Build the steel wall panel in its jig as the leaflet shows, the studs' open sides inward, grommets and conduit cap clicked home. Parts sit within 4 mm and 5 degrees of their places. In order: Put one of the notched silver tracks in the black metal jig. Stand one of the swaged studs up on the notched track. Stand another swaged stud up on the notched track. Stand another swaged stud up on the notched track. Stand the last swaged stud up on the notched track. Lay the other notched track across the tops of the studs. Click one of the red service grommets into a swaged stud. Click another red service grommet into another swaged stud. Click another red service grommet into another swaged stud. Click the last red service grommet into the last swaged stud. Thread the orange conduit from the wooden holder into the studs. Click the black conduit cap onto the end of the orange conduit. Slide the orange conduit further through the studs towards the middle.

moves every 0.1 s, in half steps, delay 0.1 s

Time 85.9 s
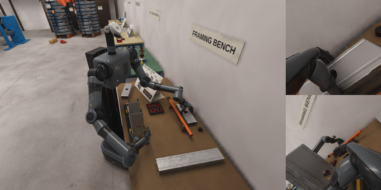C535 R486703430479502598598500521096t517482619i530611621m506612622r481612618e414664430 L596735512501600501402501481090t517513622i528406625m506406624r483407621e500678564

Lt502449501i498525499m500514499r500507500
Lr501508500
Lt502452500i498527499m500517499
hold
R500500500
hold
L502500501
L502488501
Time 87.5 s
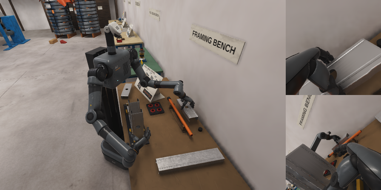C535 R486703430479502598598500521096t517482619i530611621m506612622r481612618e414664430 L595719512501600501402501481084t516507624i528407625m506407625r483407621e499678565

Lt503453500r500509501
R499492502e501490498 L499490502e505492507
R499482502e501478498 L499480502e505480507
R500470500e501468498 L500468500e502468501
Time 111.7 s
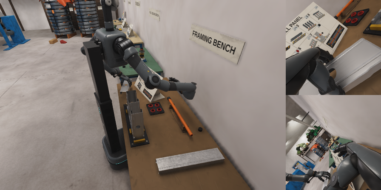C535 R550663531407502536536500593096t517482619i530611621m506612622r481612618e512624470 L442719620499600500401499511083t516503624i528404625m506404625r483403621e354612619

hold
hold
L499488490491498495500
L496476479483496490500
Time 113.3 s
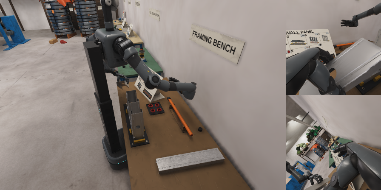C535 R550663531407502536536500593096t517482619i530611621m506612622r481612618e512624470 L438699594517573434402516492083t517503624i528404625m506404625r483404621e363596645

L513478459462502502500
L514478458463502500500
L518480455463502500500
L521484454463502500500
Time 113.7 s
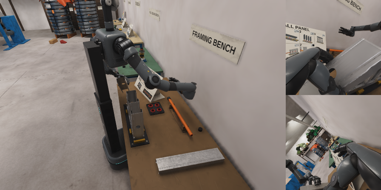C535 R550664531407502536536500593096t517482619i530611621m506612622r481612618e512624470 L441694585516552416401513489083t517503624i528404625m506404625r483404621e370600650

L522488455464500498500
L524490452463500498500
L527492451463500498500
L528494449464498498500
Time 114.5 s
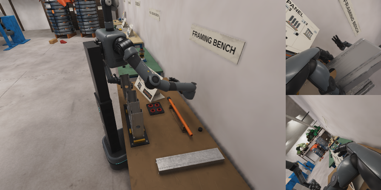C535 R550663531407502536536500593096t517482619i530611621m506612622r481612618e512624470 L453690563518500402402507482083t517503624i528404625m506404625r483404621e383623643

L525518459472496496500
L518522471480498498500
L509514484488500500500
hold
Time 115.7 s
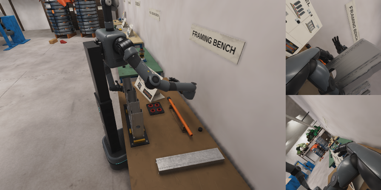C535 R550664531407502536536500593096t517482619i530611621m506612622r481612618e512624470 L457697555521480404403506477083t516503624i528404625m506403625r483403621e393637629

L496502503
L497502505498500503500
L501502507500502504500t505453496i498528500r499508501
L505502503502502505500i498528500r499507501
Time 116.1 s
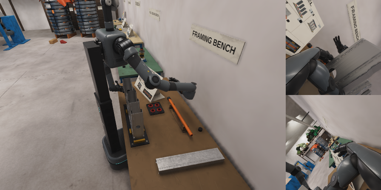C535 R550664531407502536536500593096t517482619i530611621m506612622r481612618e512624470 L457698556521480404403504477083t516503624i528404625m506403625r483403621e393637628

L509502496506500506500i498528500r499507501
L509500487512500507500i498528500r499507501
L509500480517500507500i498528500r499507501
L509500471522500505500i498528500r499507501
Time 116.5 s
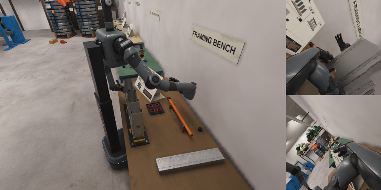C535 R550664531407502536536500593096t517482619i530611621m506612622r481612618e512624470 L459698554521487403402501478083t516503624i528404625m506403625r483403621e392636630

L507498467524500506500i498528500r499506500
L505498478516500504500i498528500r499506500
Li498528500r499507500
Li498528500r499508501
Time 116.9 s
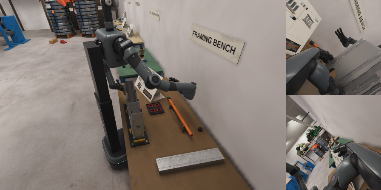C535 R550663531407502536536500593096t517482619i530611621m506612622r481612618e512624470 L460699548521501402402500479082t517503624i528404625m506403625r483403621e388634630

Li498528500r499508501
L499500502i498528500r499508501
L498510499i498528500r499507501
L500522500i498528500r499507501
L500528500i498528500r499507501
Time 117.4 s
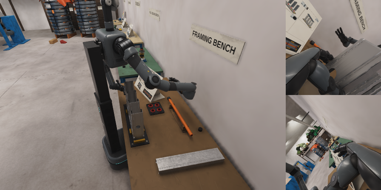C535 R550663531407502536536500593096t517482619i530611621m506612622r481612618e512624470 L460701548521500402402501479082t517503624i528404625m506403625r483403621e388635629

L500526500i498528500r499507501
L500520500i498528500r499507501
L500514500i498528500r499507501
L498508499i498528500r499507501
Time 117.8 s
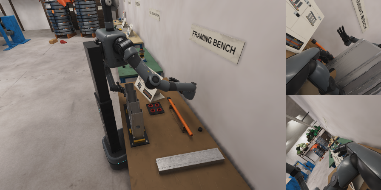C535 R550664531407502536536500593096t517482619i530611621m506612622r481612618e512624470 L460706549521500402402501479082t517503624i528404625m506403625r483403621e392638627

L497506501502500501500i498528500r499507501
Li498528500r499507500
Lt502453496i498528500r499506500
L498506499t501464499i499521501m500511500r499505500
Lt500488501i500507501m500504500r500502501
Lt500501500i500499500m500499500r500499500
Lt500501500i500499500m500499500r500499500
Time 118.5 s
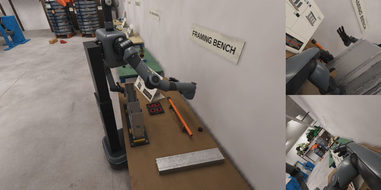C535 R550664531407502536536500593096t517482619i530611621m506612622r481612618e512624470 L460706548522500402402502478083t518503624i528403625m506403625r483403621e392638626

Lt499501500i500499500m500498500r500498500
Lt499501500i500498500m500498500r500498500
Lt499504499i500497501m500494500r499494500
Lt499509497i501491498m500491499r499492500
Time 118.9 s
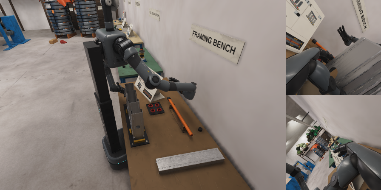C535 R550664531407502536536500593096t517482619i530611621m506612622r481612618e512624470 L460707548521501402402501479089t518506624i528400624m506401625r483401621e392638626

Lt499507498i501494498
Lm500496500r500496499
L500500504t500504498i500496498m500496498r500496498
L495500525t500504498i500496498m500496498r500495497
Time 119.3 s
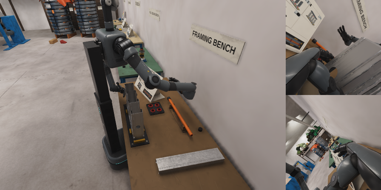C535 R550663531407502536536500593096t517482619i530611621m506612622r481612618e512624470 L460707548521501402402501479096t517514621i529393623m506392624r482393621e392638626

L490498547
L485492560r500498499
L485484560
L492488539
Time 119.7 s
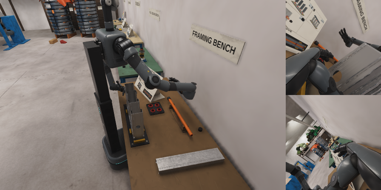C535 R550664531407502536536500593096t517482619i530611621m506612622r481612618e512624470 L458706557521501402402501479096t517517620i530390621m506388622r482388618e391635631

L497496514
hold
L499500497
hold
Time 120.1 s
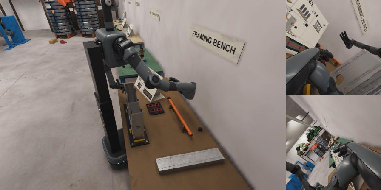C535 R550663531407502536536500593096t517482619i530611621m506612622r481612618e512624470 L457704562522501402402501478096t517518619i530389621m506388622r482388618e390633634

hold
L500492504509498500500
L498484508520494502500
L497480510526490503500
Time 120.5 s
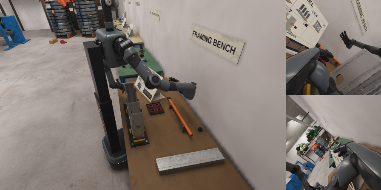C535 R550664531407502536536500593096t517482619i530611621m506612622r481612618e512624470 L457704562522503403402501478096t517518619i530389621m506388622r482388618e389632635

L496476511529490505500
L496472511531490506500e442458506
L498474512530490503500
L499474511530490503500
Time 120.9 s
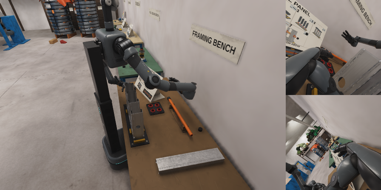C535 R550663531407502536536500593096t517482619i530611621m506612622r481612618e512624470 L457699565528524407404503472096t517518619i530389621m506388622r482388618e377623637

L499474511532488504500
L498474508532488504500
L496474507532490504500
L498474508532490504500
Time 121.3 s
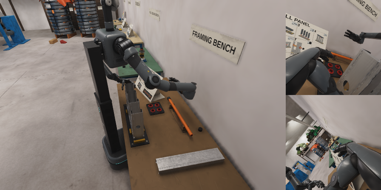C535 R550664531407502536536500593096t517482619i530611621m506612622r481612618e512624470 L457695567534546418406508466096t517518619i530389621m506388622r482388618e362615629

L499474511529490505500
L499478511525490505500
L498484508521492503500
hold
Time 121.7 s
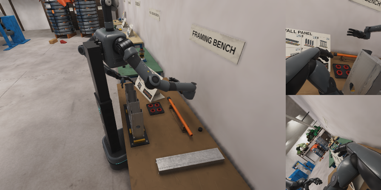C535 R550663531407502536536500593096t517482619i530611621m506612622r481612618e512624470 L456690570537563432408513462096t517518619i530389621m506388622r482388618e349609611

hold
L502500501500500500500
hold
L500500500
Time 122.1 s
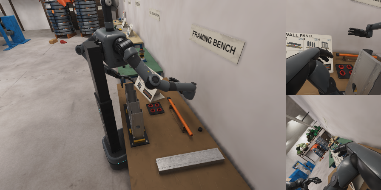C535 R550664531407502536536500593096t517482619i530611621m506612622r481612618e512624470 L456689570538567436409514461096t517518619i530389621m506388622r482388618e347607605

B499500500
B494500500
B487500500
B485500500
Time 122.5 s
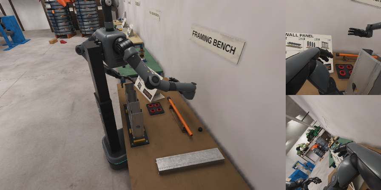C535 R550664531407502536536500593096t517482619i530611621m506612622r481612618e511624470 L456689570538567436409514461096t517518619i530389621m506388622r482388618e346607605

hold
hold
hold
hold
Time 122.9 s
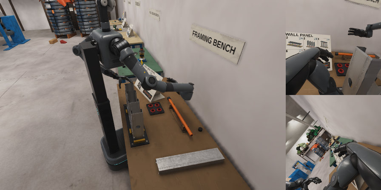C535 R545663528407502536536499593096t517482619i530611621m506612622r481612618e507624468 L451689567538567436409515461096t517518619i530389621m506388622r482388618e343607603

hold
hold
hold
hold
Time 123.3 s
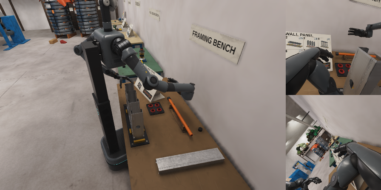C535 R547664529407502536536500593096t517482619i530611621m506612622r481612618e507624468 L452689568538567436409514461096t517518619i530389621m506388622r482388618e343607603

hold
hold
R502502501 L502502501
R498512499e500512500 L498512499e500512500
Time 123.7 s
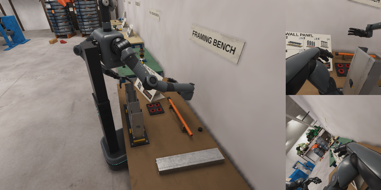C535 R546664529407502536536500593096t517482619i530611621m506612622r481612618e507624468 L452689568538567436409514461096t517518619i530389621m506388622r482388618e343607603

R497526498e500530500 L498528499e500528500
R498542499e501540503 L500542500e502542501
R502552501e504542509 L502550501e503546502
R503548502e502542505 L502546501e502544501
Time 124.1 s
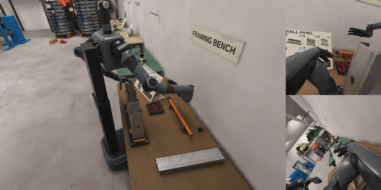C535 R546669529407502536536500593096t517482619i530611621m506612622r481612618e507629468 L452695568538567436409514461096t517518619i530389621m506388622r482388618e343613603

R502542501e500542500 L500542500e500542500
R498540499e499542497 L498540499e498540499
R498538499e499540497 L498540499e498540499
R500530500e498538492 L498532499e497534498
